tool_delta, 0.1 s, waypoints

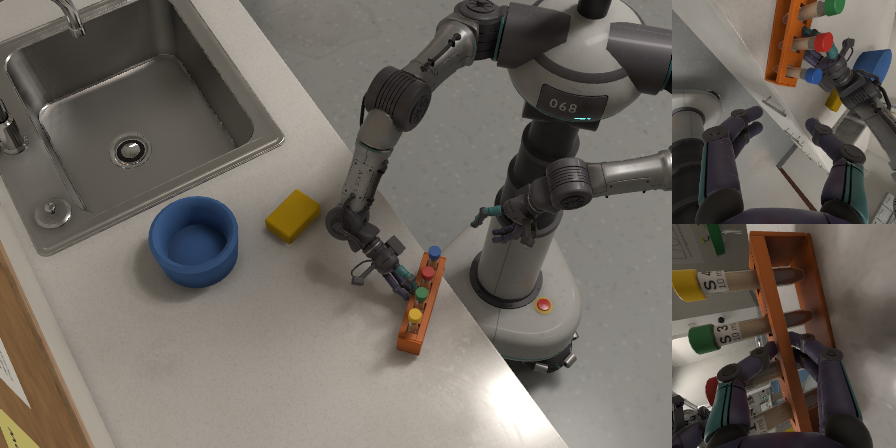R 116 1342 663, 66 38 -65, -27 92 27, 5, tips 0 -10 95, 8 6 96, -8 6 96. L 231 1247 733, -60 80 1, -79 -60 12, 35, tips 0 24 96, 8 -23 97, -8 -23 97. Camera 1387, -1 86 51, 100 1 0

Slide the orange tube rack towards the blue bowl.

R496509481500493497495t500523485i500482489m500482489 L500500499501500501499t500501500i500500500m500500500
